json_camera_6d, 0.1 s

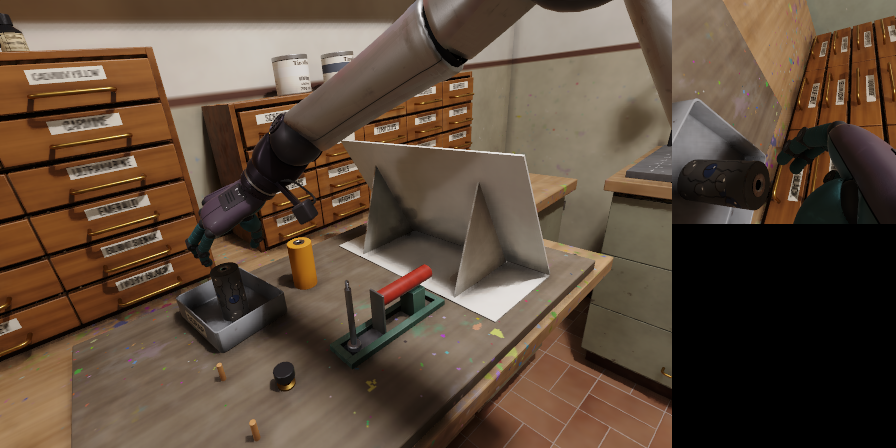R -184 44 585, -18 60 78, -87 27 -41, 69, tips 15 5 124, 24 88 125, 6 89 125, -10 40 66, -22 39 59. Base. Camera 1266, -11 -92 -38
{"arm": {"position": [-0.184, 0.044, 0.585], "rotation": [0.455, 0.750, -0.480, -0.873, 0.269, -0.407], "gripper": 0.069, "thumb": [0.015, 0.005, 0.124], "index": [0.024, 0.088, 0.125], "middle": [0.006, 0.089, 0.125], "ring": [-0.010, 0.040, 0.066], "little": [-0.022, 0.039, 0.059]}, "base": [0.000, 0.000, 0.000]}

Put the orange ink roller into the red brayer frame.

{"arm": {"position": [-0.139, 0.019, 0.614], "rotation": [0.436, 0.768, -0.469, -0.884, 0.269, -0.382], "gripper": 0.069, "thumb": [0.015, 0.004, 0.124], "index": [0.024, 0.089, 0.125], "middle": [0.006, 0.089, 0.125], "ring": [-0.010, 0.040, 0.065], "little": [-0.021, 0.039, 0.058]}, "base": [0.000, 0.000, 0.000]}
